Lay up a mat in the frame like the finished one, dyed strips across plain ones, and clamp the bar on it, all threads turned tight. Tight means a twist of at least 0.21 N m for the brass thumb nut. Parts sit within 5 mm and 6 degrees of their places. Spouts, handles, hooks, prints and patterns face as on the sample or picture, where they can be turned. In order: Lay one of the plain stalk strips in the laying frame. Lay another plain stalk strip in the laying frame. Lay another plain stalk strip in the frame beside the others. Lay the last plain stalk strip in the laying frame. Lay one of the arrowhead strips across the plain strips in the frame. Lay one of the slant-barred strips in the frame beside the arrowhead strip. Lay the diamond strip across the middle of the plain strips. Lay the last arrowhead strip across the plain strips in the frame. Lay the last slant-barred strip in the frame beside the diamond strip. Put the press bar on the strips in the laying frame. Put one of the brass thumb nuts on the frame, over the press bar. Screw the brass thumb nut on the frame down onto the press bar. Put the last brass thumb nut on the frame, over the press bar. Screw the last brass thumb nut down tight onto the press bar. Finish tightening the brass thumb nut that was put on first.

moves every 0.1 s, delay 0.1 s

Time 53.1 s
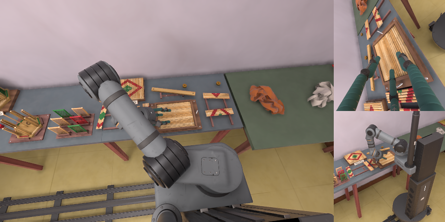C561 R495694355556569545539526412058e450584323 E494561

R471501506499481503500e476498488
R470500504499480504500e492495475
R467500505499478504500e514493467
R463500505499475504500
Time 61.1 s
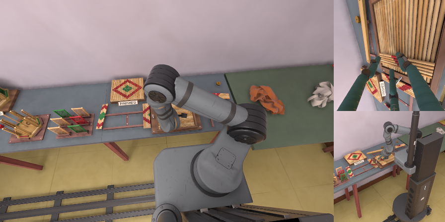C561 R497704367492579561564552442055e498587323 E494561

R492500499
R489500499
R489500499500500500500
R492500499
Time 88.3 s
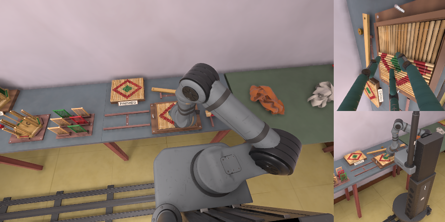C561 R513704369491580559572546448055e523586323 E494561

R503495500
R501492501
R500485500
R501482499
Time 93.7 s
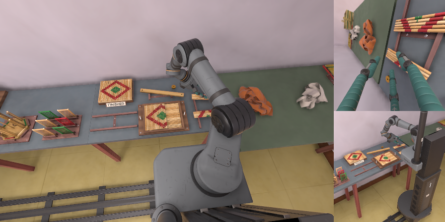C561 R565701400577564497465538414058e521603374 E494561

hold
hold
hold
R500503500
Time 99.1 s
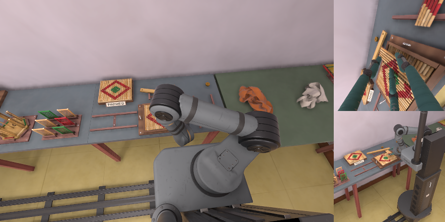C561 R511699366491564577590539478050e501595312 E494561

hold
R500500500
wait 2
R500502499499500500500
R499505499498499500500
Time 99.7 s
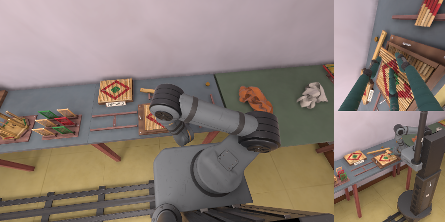C561 R510699365491564576590539478050e501595313 E494561

R499509499497499500500
R499511500496499500500
R499510500
R500508500498500500500
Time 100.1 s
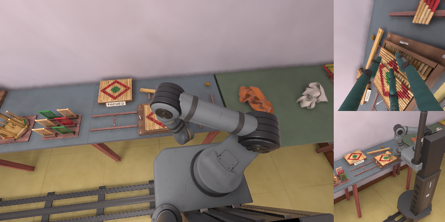C561 R510703365490567573590537477050e501597315 E494561

R500505499
R500503500499500500510e495505502
R500502500500500500505
hold
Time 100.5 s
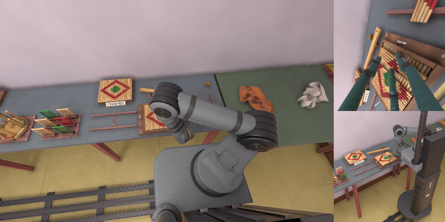C561 R510703365490568572590537477055e500596316 E494561

hold
R500499500500499499500
R498498501501495495500
R497497502501490490500
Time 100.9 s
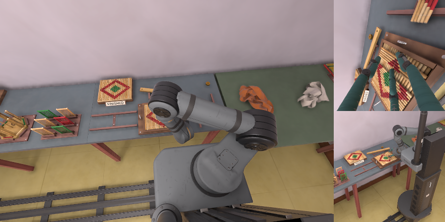C561 R510703365490568573592535480055e499596316 E494561

R496497503501488487500
R496497503502488487500
R496497502502488487500
R497497502502489488500
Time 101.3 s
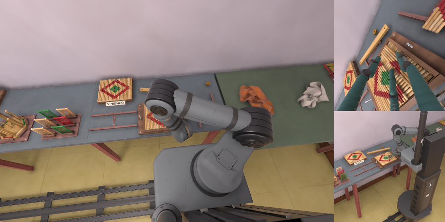C561 R508702366490568572599516498055e496595317 E494561

R501498502501493493500
R507500501
R511500501
R511500500500500500500
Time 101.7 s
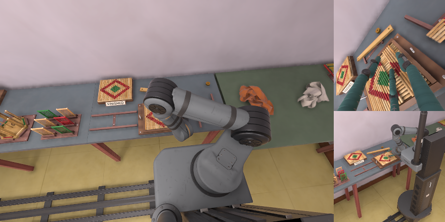C561 R510701367490568572599510504055e497596318 E494561

R508500501
R504500501
R502500501
R501500500
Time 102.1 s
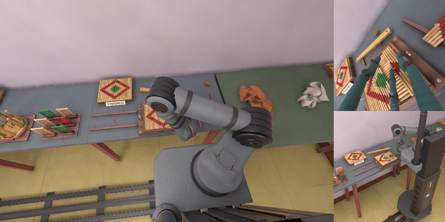C561 R513701367490568572599510504055e498596320 E494561

hold
hold
R497499500
R495498500
R496493500
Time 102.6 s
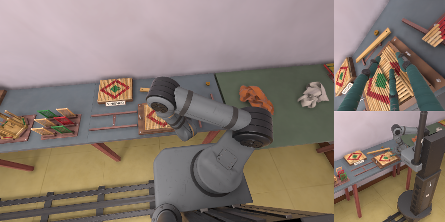C561 R512701367490568572599510504055e497595319 E494561

R500488500e507485497
R510484500500503500500e519479498
R519482500500507501503e525476498
R520486501500512502500e515481498
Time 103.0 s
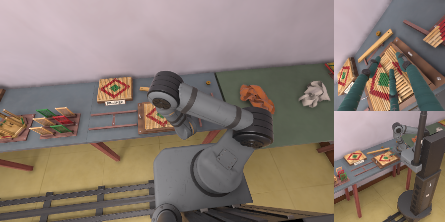C561 R514694367492568573599510501055e504586318 E494561

R518495501500516502500e503490497
R516498502500519503500
R517498501500519503500
R518499501500519503500
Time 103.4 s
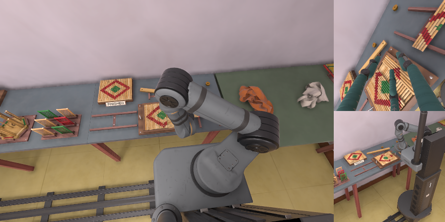C561 R522693368507568573596514477058e505584318 E494561

R518500501500519503500
R517500501501519502500
R517499501501519502500
R517500501501519503500
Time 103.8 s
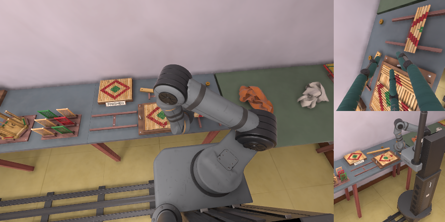C561 R530693368524568569586518452058e504583320 E494561

R518500500501519503500
R517500500501519502500
R517500500502519502500
R516500500502519502500
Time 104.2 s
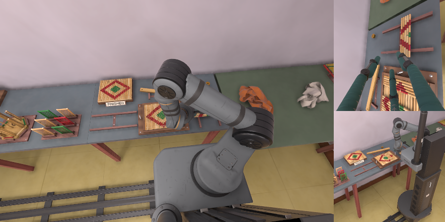C561 R537693369540569560567522430058e504583326 E494561

R518500500502519502500
R517500501502519502500
R517500500502519502500
R516500500502518502500
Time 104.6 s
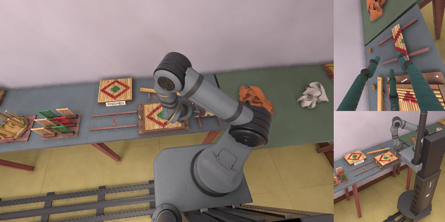C561 R545693369554569549544527414058e505583333 E494561

R517500500503518501500
R517500500503519501500
R517500499503519501500
R517501499503519501500
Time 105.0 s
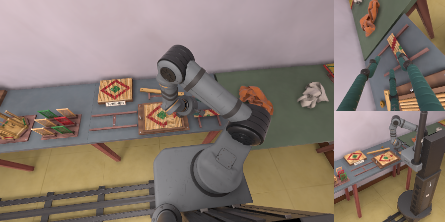C561 R552693369564568535518531407058e508583341 E494561

R517502499503519501500
R516502500503518500500
R515504500502518500500
R515507500502516500500
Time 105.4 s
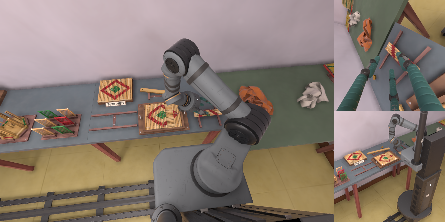C561 R559694368571568518491535407058e513586350 E494561

R515510500502513500500
R511512499502507500500
R506512500
R502508500
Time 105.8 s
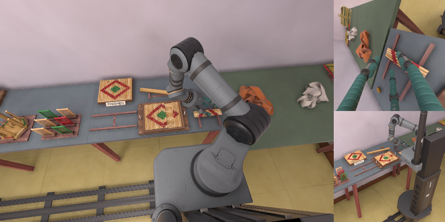C561 R565698368573567508476537410058e516591355 E494561

hold
hold
hold
hold
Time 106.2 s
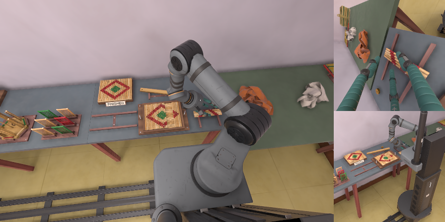C561 R565700368573567509476537410058e516591355 E494561

R500503500
R500507500
R500511501
R500514501500499501500
R500513501
